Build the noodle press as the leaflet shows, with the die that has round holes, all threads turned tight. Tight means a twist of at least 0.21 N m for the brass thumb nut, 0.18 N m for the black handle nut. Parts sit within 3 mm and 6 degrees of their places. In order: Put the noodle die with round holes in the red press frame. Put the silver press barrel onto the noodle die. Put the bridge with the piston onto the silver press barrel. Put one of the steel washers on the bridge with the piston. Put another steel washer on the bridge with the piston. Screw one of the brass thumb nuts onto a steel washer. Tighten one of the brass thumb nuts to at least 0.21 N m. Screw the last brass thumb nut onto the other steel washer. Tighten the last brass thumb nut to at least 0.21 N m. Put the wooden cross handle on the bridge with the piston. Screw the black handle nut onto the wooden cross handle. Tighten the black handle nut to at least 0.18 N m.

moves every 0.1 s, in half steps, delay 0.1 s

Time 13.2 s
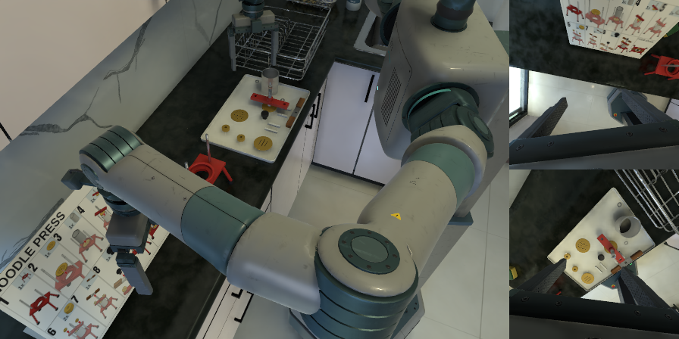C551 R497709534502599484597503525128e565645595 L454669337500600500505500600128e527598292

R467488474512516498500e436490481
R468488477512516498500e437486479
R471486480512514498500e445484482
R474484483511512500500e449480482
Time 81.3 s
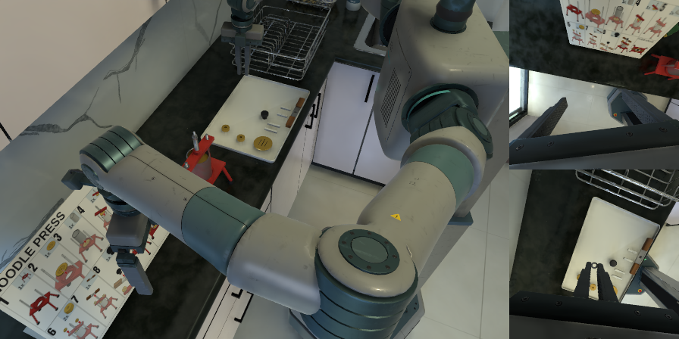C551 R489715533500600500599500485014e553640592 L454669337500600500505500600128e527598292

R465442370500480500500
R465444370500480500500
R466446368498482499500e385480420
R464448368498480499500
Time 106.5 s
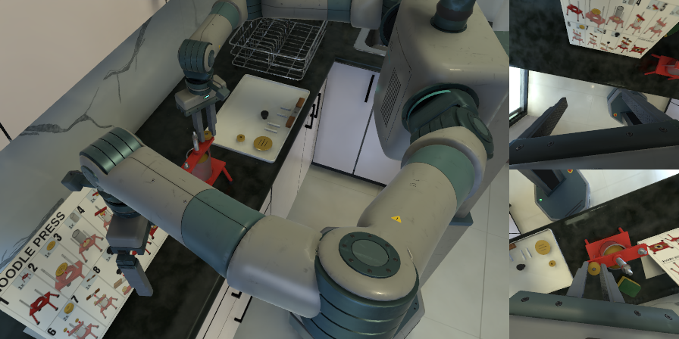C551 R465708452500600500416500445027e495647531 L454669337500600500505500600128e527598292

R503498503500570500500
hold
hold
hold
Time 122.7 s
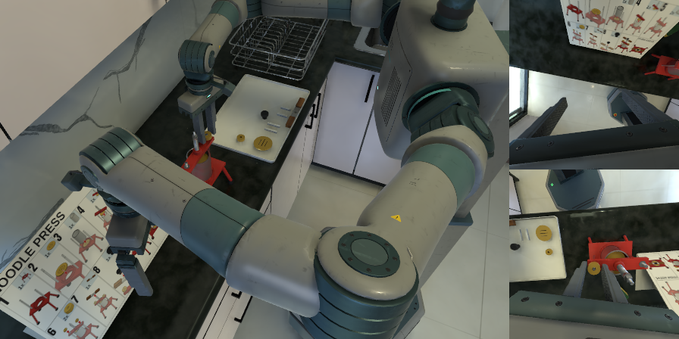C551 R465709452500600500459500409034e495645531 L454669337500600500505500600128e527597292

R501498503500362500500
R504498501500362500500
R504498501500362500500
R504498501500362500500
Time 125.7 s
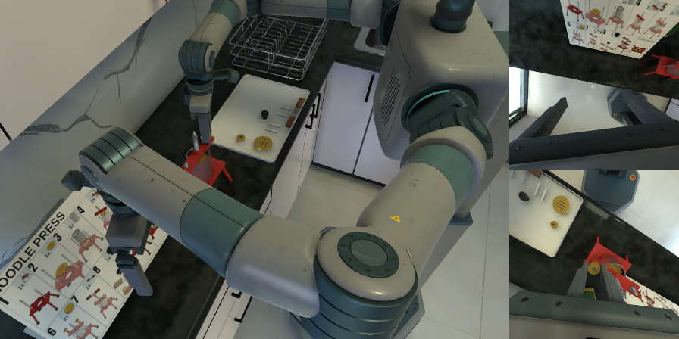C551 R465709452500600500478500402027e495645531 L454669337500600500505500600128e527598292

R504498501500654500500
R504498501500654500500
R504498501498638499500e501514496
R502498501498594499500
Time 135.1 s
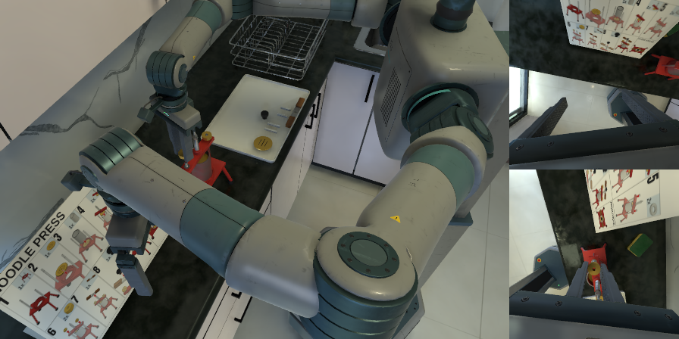C551 R453699425500600500426501567028e488629504 L454669337500600500505500600128e527597292

R504508501502486501500
R503518503502476501500
R504528501502474501500
R503528503499482502500
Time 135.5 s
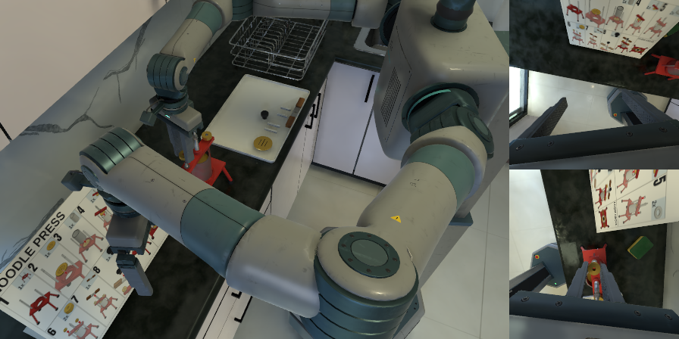C551 R454700425500600500421500561028e487630503 L454669337500600500505500600128e527597292

R504524501
R503520503
R503518503500498500500
R503516503
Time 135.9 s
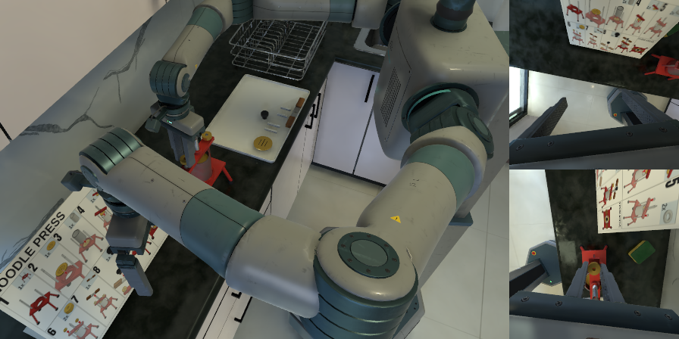C551 R454705425500600500417500556028e488633504 L454669337500600500505500600128e527597292

R502516501
R502516501
hold
R504506501
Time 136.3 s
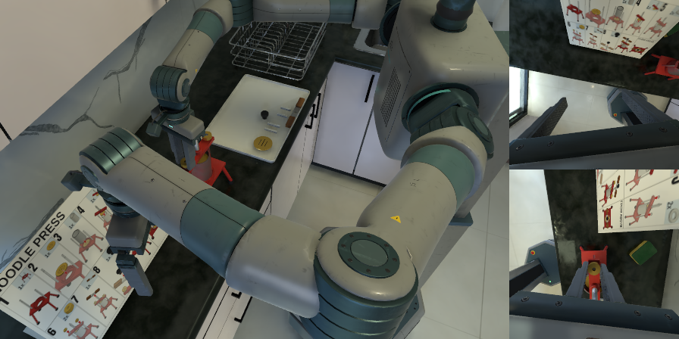C551 R453708425500600501417500556028e488635503 L454669337500600500505500600128e527597292

hold
hold
R504504501500546500490
R504504501500594500500
R504504501500632500500
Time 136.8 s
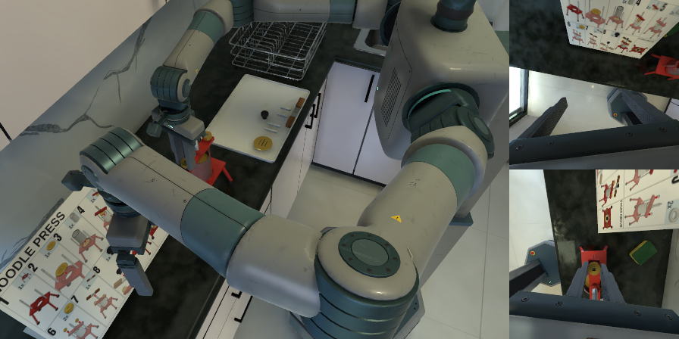C551 R453708425500600500419499559028e488635503 L454669337500600500505500600128e527597292

R504504501498644499500e498502493
R504504501498646499500
R504504501500648500500
R504504501500648500500
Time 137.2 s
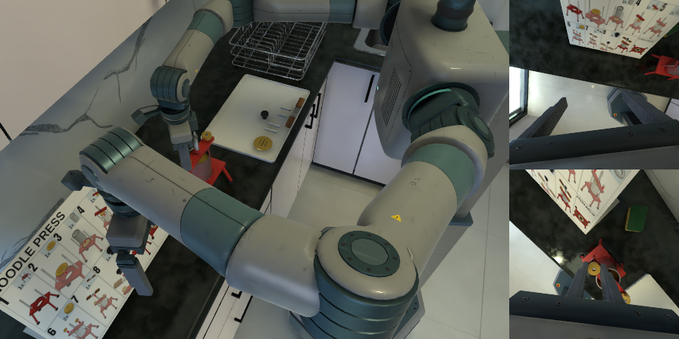C551 R453708425500600500493500600028e488634503 L454669337500600500505500600128e527597292

R504504501500648500500
R504504501498648499500
R504504501498648499500
R504504501498648499500
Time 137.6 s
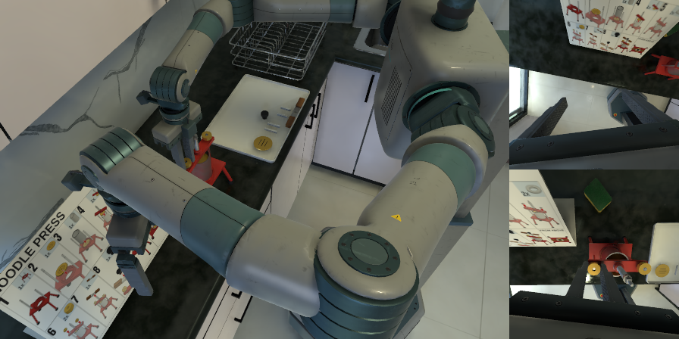C551 R453708425500600501561499579028e488635503 L454669337500600500505500600128e527597292

R504504501500648500500
R504504501500650500500
R502504501500650500500
R502504501499648502500
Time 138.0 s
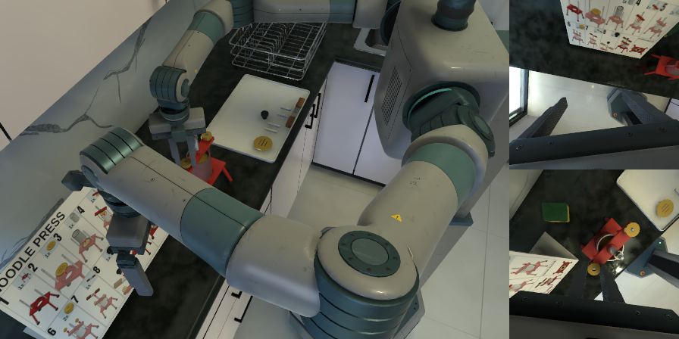C551 R454708425501600500600499497028e488636503 L454669337500600500505500600128e527597292

R502504501499648502500
R502504501499648502500
R502504501500648500500
R502504501500648500500
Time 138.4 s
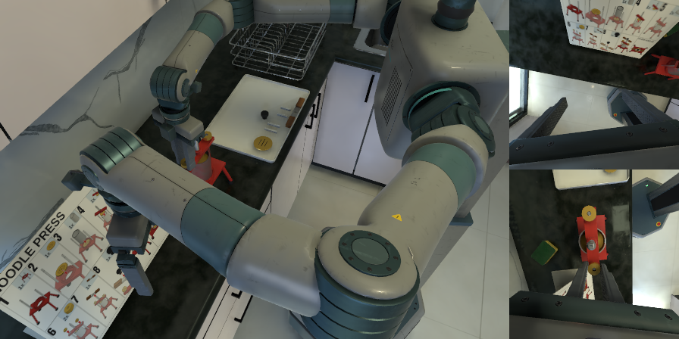C551 R454708425500600500573500432028e488636503 L454669337500600500505500600128e527597292

R502504501500648500500e500504496
R502504501500648500500
R502504501500648500500
R502504501500648500500
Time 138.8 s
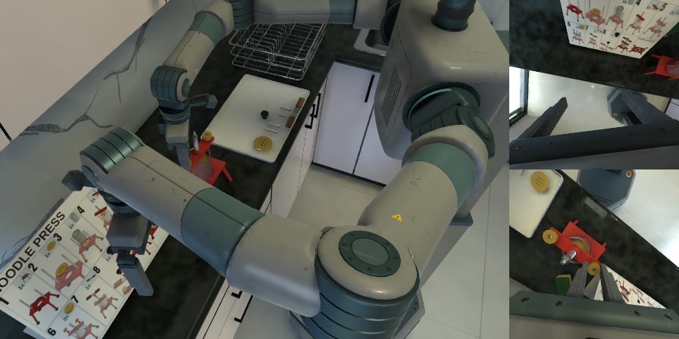C551 R454708425500600500488500401028e488637503 L454669337500600500505500600128e527597292

R502504501500650500500
R502504501500650500500
R502504501500648500500
R502504501500646500500
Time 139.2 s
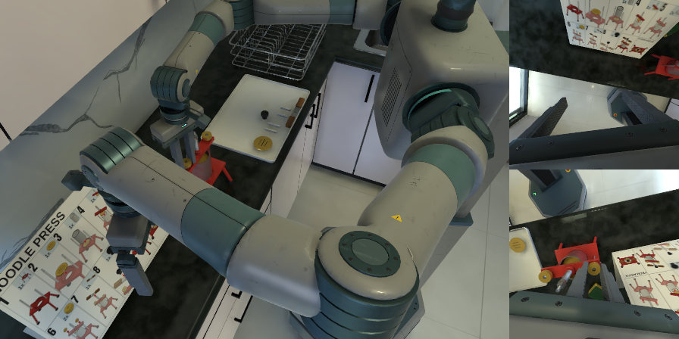C551 R454708425500600500425500434028e488637503 L454669337500600500505500600128e527597292

R502504501500614500500
R502504501500570500500
hold
hold
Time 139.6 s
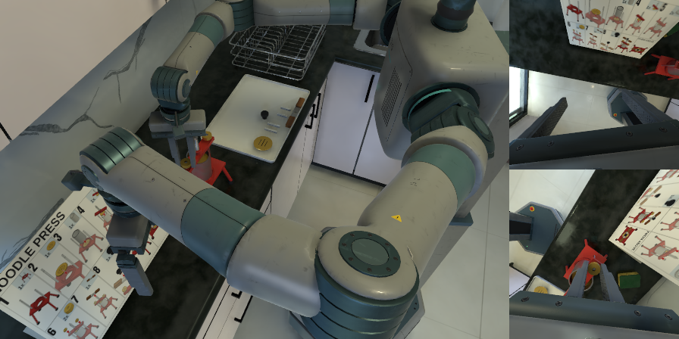C551 R454708425500600500400500496028e488638503 L454669337500600500505500600128e527597292

hold
hold
R504504501500502500510
R504504501500502500506
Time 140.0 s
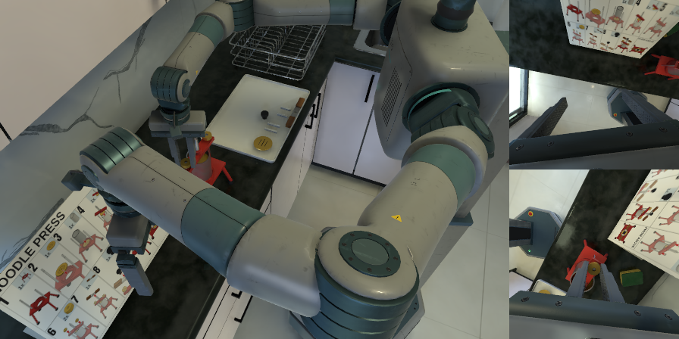C551 R454708425500600500400500500033e488638503 L454669337500600500505500600128e527597292

hold
hold
R503494503500486500500
R503492503500444500500
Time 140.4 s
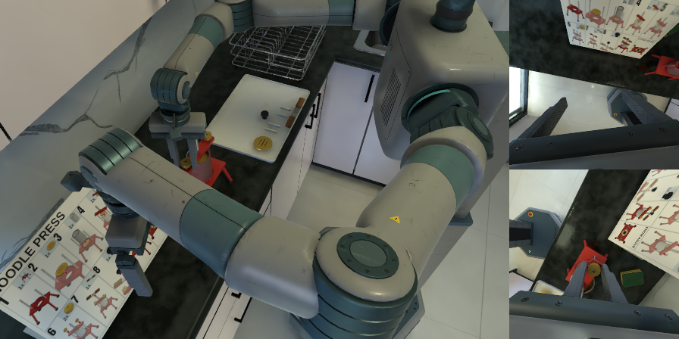C551 R454709425500600500400500500034e488639503 L454669337500600500505500600128e527597292

R503492503500398500500
R501494503500366500500
R502496501500354500500
R502498501500352500500
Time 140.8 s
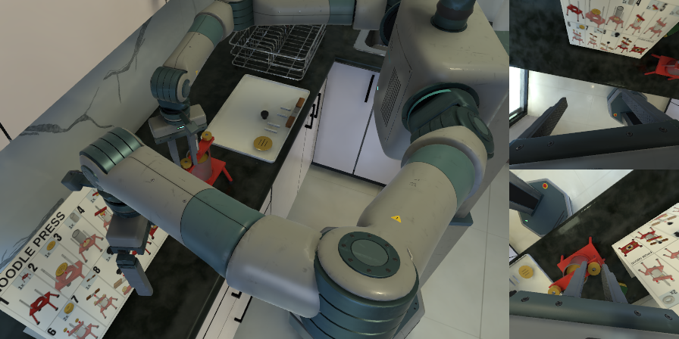C551 R454708425500600500414500448034e488638503 L454669337500600500505500600128e527597292

R504498501498352499500
R503498503498352499500
R503498503498352499500
R503498503499352502500
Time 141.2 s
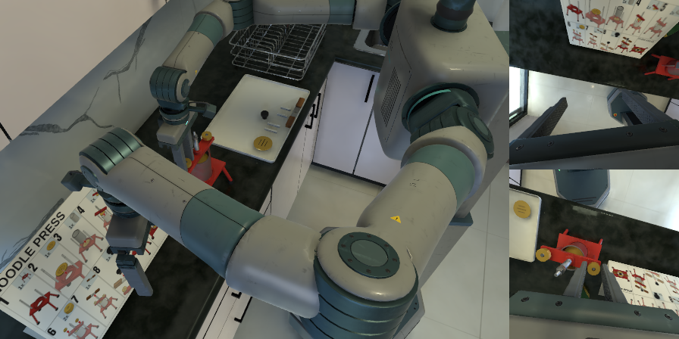C551 R454708425501600500492500400034e488637503 L454669337500600500505500600128e527597292

R503498503499352502500
R503498503499350502500
R501498503500350500500
R502498501500350500500
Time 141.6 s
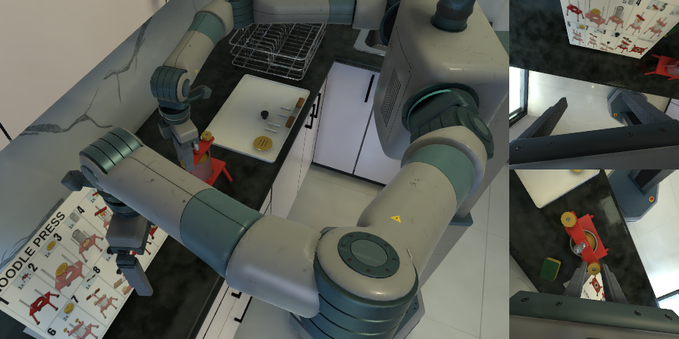C551 R454708425500600500569500428034e488636504 L454669337500600500505500600128e527597292

R502498501500352500500
R504498501500352500500
R503498503500352500500
R503498503500352500500
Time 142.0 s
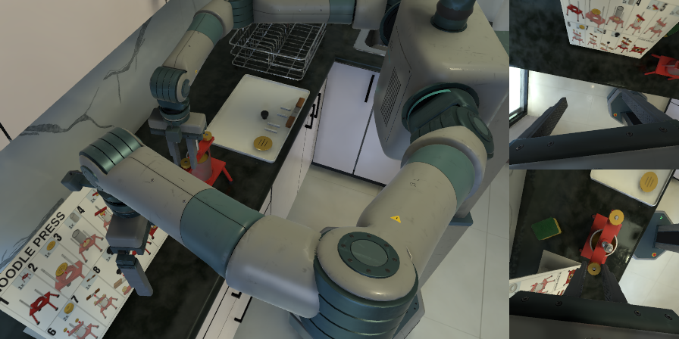C551 R454708425500600500600500504034e488636503 L454669337500600500505500600128e527597292

R503498503500352500500
R504498501500350500500
R504498501500350500500
R504498501500350500500
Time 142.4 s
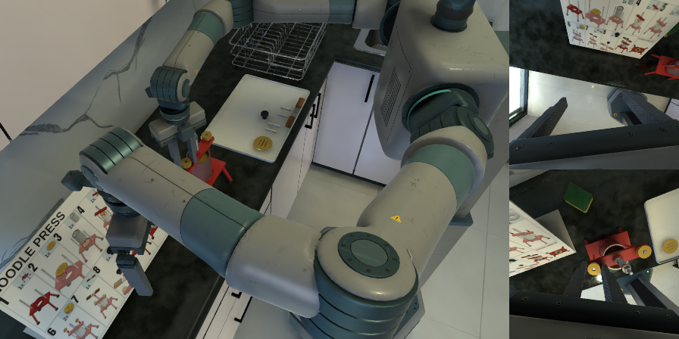C551 R454708425500600500571500570034e488635503 L454669337500600500505500600128e527597292

R502498501500352500500
R501498503500352500500
R501498503500352500500
R503498503500352500500
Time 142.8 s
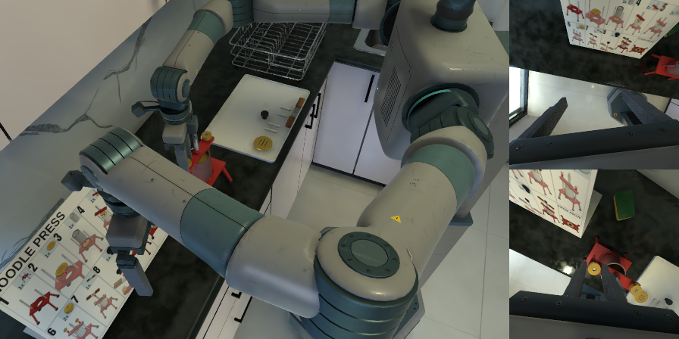C551 R454708425500600500495500600034e488635503 L454669337500600500505500600128e527597292

R504498501500366500500
R504498501500406500500
hold
hold
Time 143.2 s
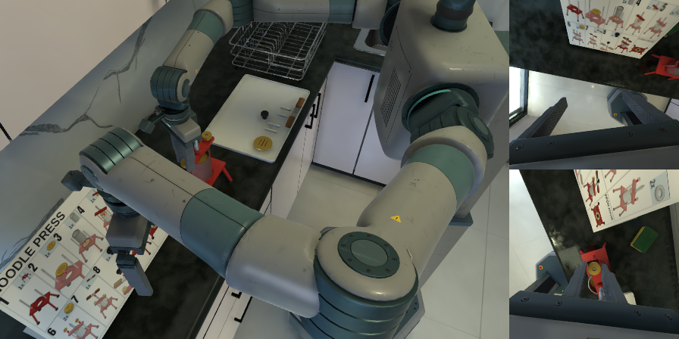C551 R454708425500600500432500573034e488635503 L454669337500600500505500600128e527597292

hold
hold
R503498503500500500466
hold
hold
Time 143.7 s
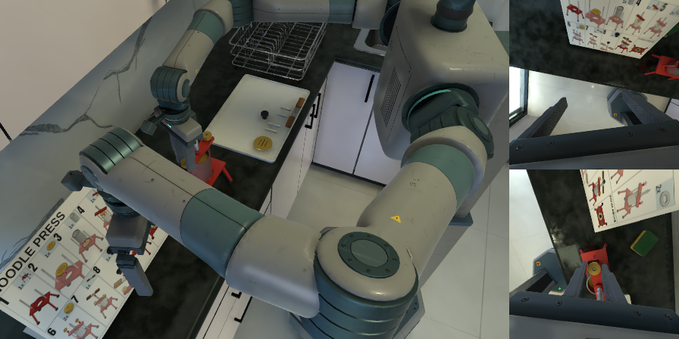C551 R454708425500600500429500571028e488635503 L454669337500600500505500600128e527597292

hold
R504498501500502500500
R504498501500534500500
R504498501500580500500
R504498501500620500500
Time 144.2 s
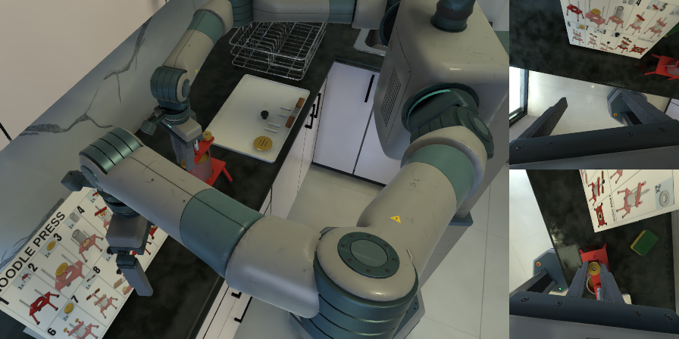C551 R454708425500600500432500573028e488635503 L454669337500600500505500600128e527597292

R504498501500640500500
R504498501500646500500
R504498501500648500500
R504498501500650500500
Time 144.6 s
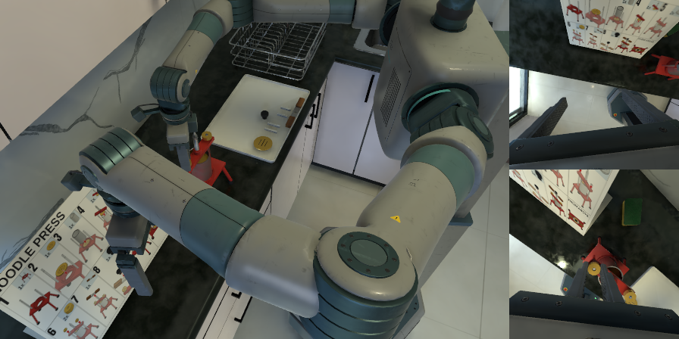C551 R454708425500600500497500600028e488635503 L454669337500600500505500600128e527597292

R504498501500650500500
R504498501500650500500
R504498501500648500500
R504498501500648500500e500498496
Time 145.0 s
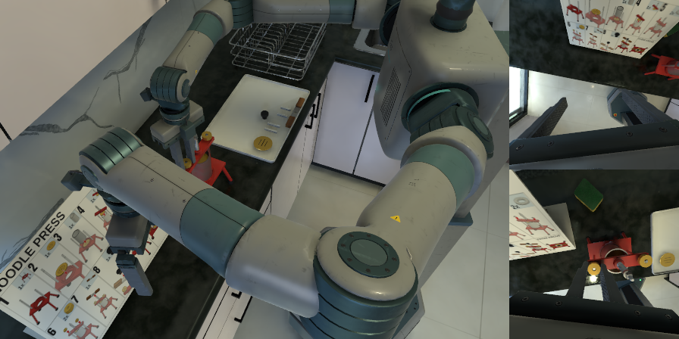C551 R454708425500600500580500560028e488636503 L454669337500600500505500600128e527597292

R504498501500648500500
R504498501500650500500
R504498501500650500500
R504498501500650500500
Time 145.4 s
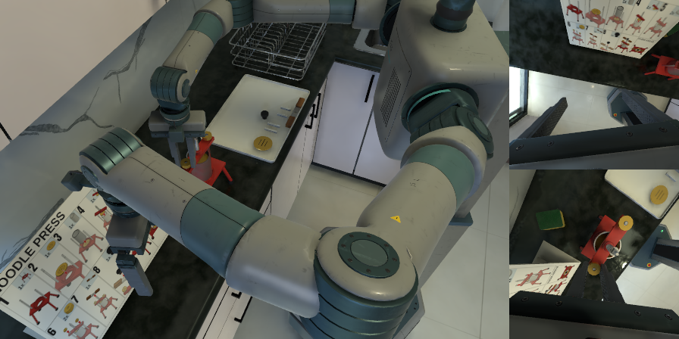C551 R454708425500600500598500480028e488636503 L454669337500600500505500600128e527597292

R504498501500648500500
R504498501500648500500
R504498501500648500500
R504498501500650500500
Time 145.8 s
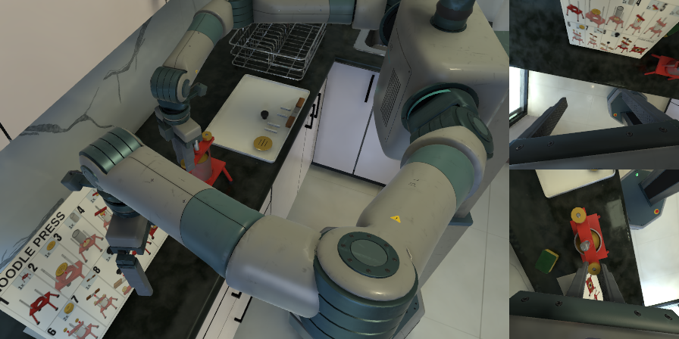C551 R454708425500600500550500414028e488636503 L454669337500600500505500600128e527597292

R504498501500650500500
R504498501500648500500
R504498501500648500500
R504498501500648500500
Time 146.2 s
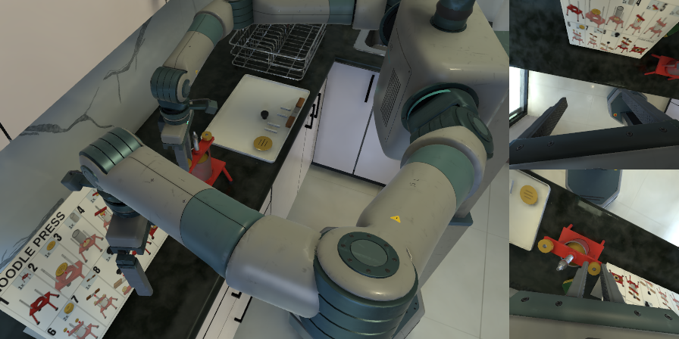C551 R454708425500600500469500405028e488637503 L454669337500600500505500600128e527597292

R504498501500650500500
R504498501500650500500
R504498501500648500500
R504498501500616500500
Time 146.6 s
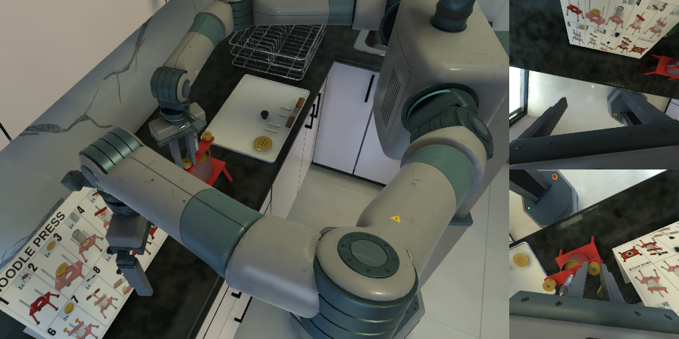C551 R454708425500600500413500451028e488638503 L454669337500600500505500600128e527597292

R504498501500570500500
hold
hold
hold
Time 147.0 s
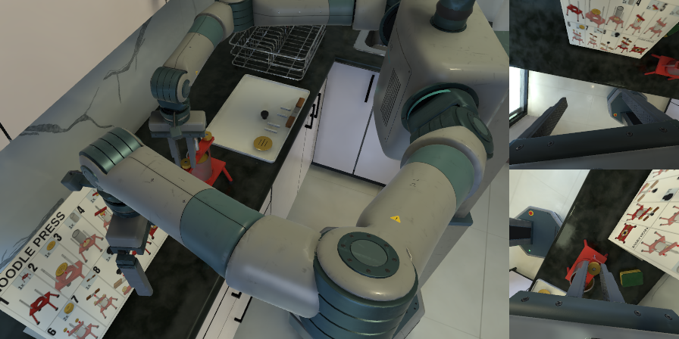C551 R454708425500600500400500500028e488639503 L454669337500600500505500600128e527597292

hold
R504498501500500500510
R504498501500500500506
hold
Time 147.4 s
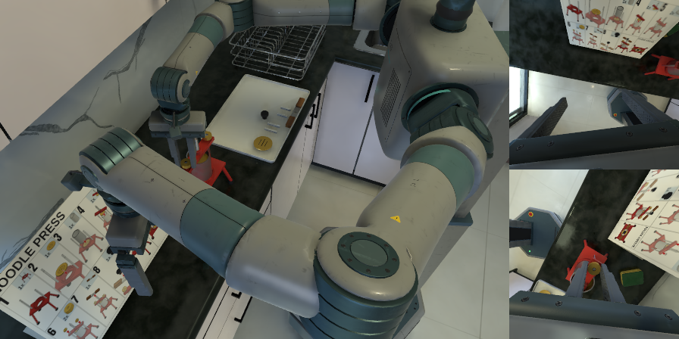C551 R454708425500600500400500501038e488639503 L454669337500600500505500600128e527597292

R501498503
R501498503499486502500
R501496503499444502500
R503496503500398500500
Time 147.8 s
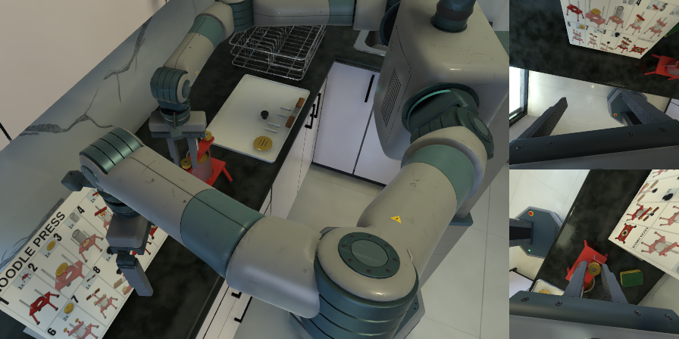C551 R454708425500600500400500497034e488639503 L454669337500600500505500600128e527597292

R503496503500366500500
R503498503500356500500
R502498501500352500500
R502498501500352500500
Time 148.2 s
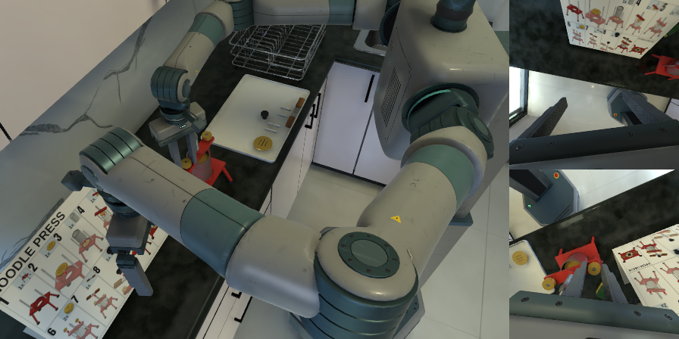C551 R454708425500600500427500432034e488638504 L454669337500600500505500600128e527597292

R502498501500350500500
R503498503500352500500
R503498503500352500500
R503496503500352500500
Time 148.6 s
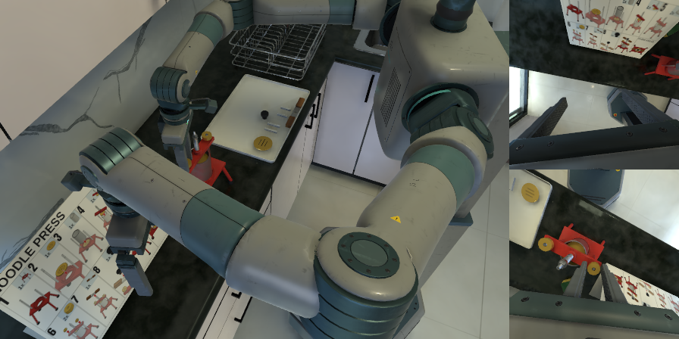C551 R454708425500600500502500400034e488637503 L454669337500600500505500600128e527597292

R503496503498350499500
R502496501498350499500
R501498503498352499500
R502498501500352500500
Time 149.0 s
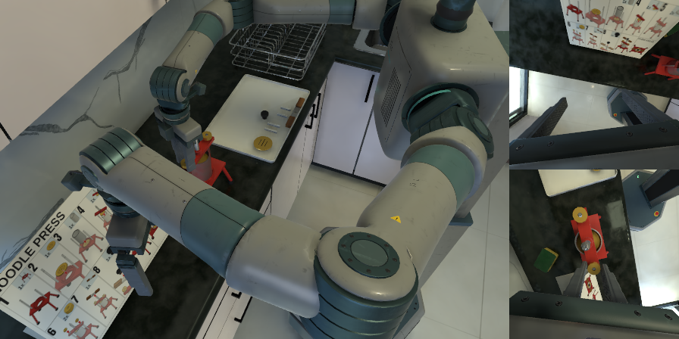C551 R454708425501600500583499444034e488636503 L454669337500600500505500600128e527597292

R504498501500352500500
R504498501500350500500
R503498503500350500500
R503498503500352500500
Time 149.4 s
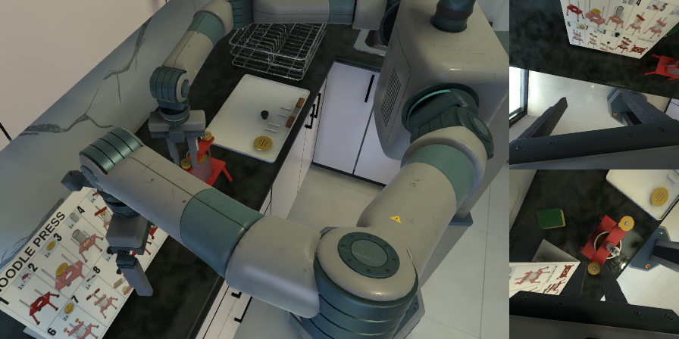C551 R454708425501600500597499525034e488636503 L454669337500600500505500600128e527597292

R503498503500352500500
R503498503500352500500
R503498503500350500500
R502498501500352500500
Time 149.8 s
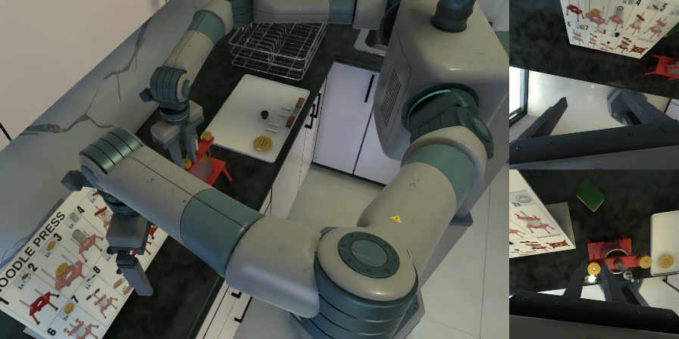C551 R454708425500600501546499589034e488635503 L454669337500600500505500600128e527597292

R502498501500352500500
R502498501500352500500
R504498501500350500500
R503498503500364500500
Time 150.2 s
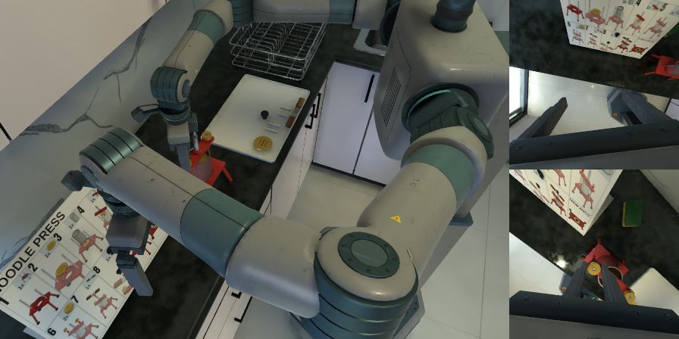C551 R453708425500600501474499597034e488635503 L454669337500600500505500600128e527597292

R503498503500406500500
hold
hold
hold
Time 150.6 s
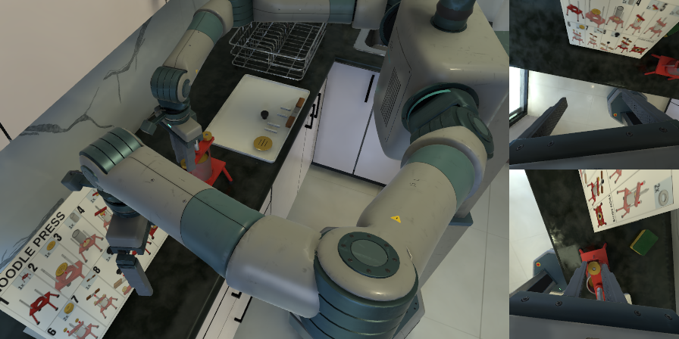C551 R454708425500600500430500571034e488635503 L454669337500600500505500600128e527597292

hold
R504498501500500500466
hold
R504498501500502500500
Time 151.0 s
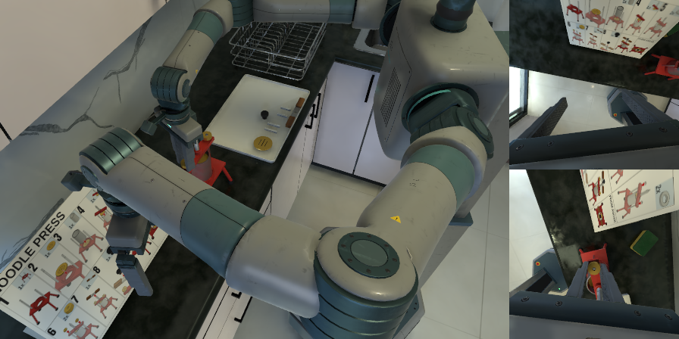C551 R454708425500600500429500571028e488635503 L454669337500600500505500600128e527597292

R504498501500534500500
R504498501500580500500
R504498501500620500500
R504498501500640500500
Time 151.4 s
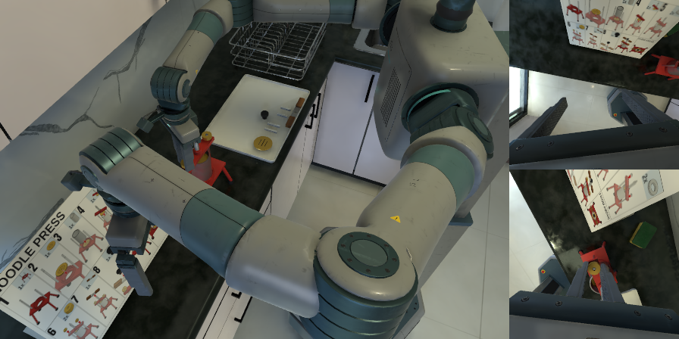C551 R454708425500600501449499586028e488635503 L454669337500600500505500600128e527597292

R504498501500646500500
R504498501500648500500
R504498501500650500500
R504498501500650500500
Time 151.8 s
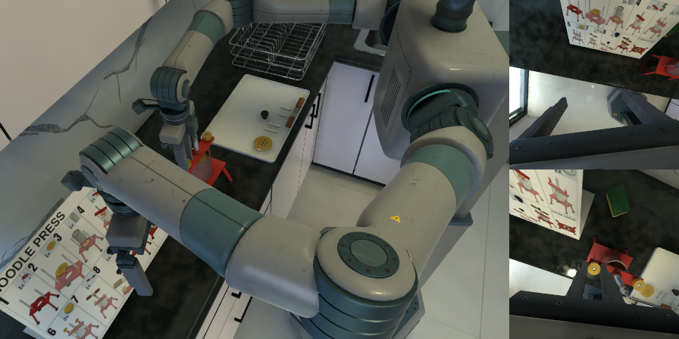C551 R454708425500600501528499596028e488635503 L454669337500600500505500600128e527597292

R504498501500650500500e501500498
R504498501500648500500
R504498501500648500500
R504498501500648500500
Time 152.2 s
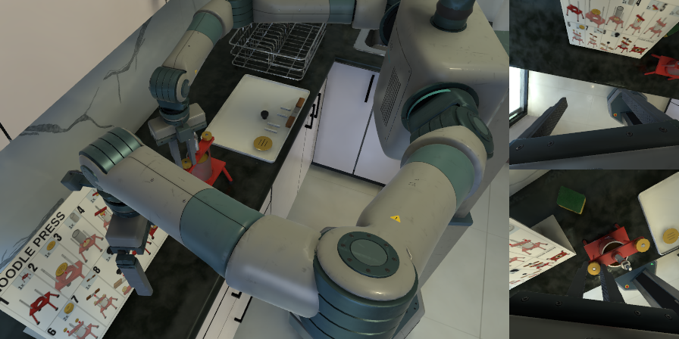C551 R454708425501600500595499533028e488635503 L454669337500600500505500600128e527597292

R504498501500648500500
R504498501500650500500
R504498501500650500500
R504498501500650500500
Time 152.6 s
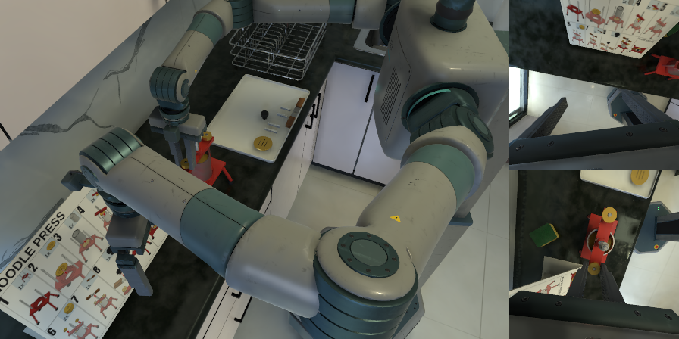C551 R454708425501600500587499451028e488636503 L454669337500600500505500600128e527597292

R504498501500648500500
R504498501500648500500
R504498501500648500500
R504498501500648500500
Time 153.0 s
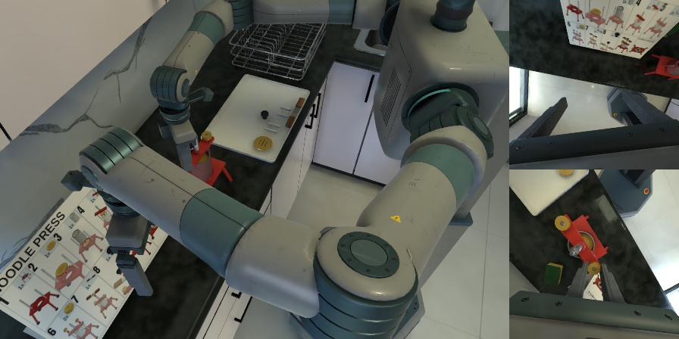C551 R454708425500600500521500402028e488637504 L454669337500600500505500600128e527597292

R504498501500648500500
R504498501500650500500
R504498501500650500500
R504498501500650500500
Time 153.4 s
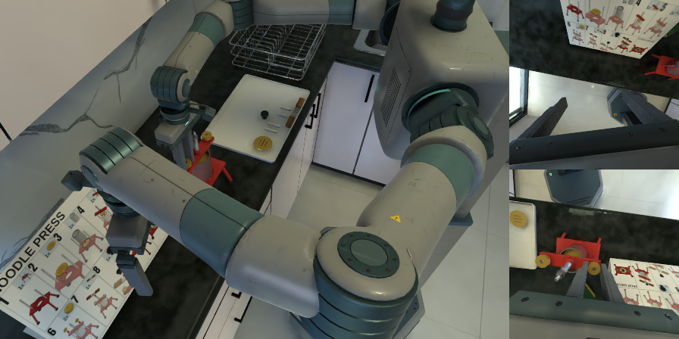C551 R454708425500600500450500414028e488638504 L454669337500600500505500600128e527597292

R504498501500648500500e500500496
R504498501500646500500
R504498501500616500500
R504498501500570500500
